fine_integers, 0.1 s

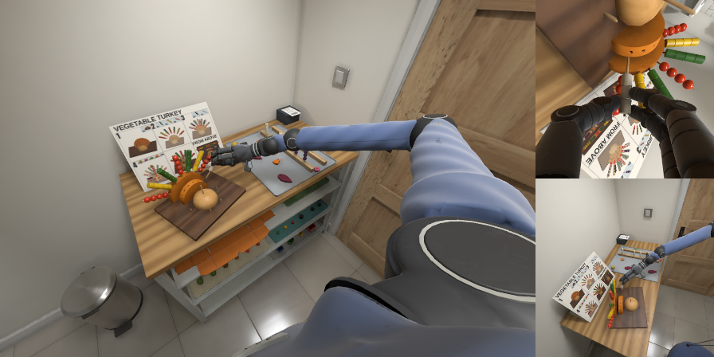R 831 -206 112, 52 78 -35, -24 53 81, 9, tips 0 -16 176, 15 15 178, -15 15 177. Base. Camera 126 -50 666, 62 -37 -69, -51 -86 0
83119,-20581,11181,746,21846,12897,859,0,-1604,17566,1517,1499,17754,-1517,1512,17746,0,0,0

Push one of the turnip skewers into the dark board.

82871,-20112,10913,718,21840,12941,0,0,242,16724,1517,25,17158,-1517,125,17166,0,1,3
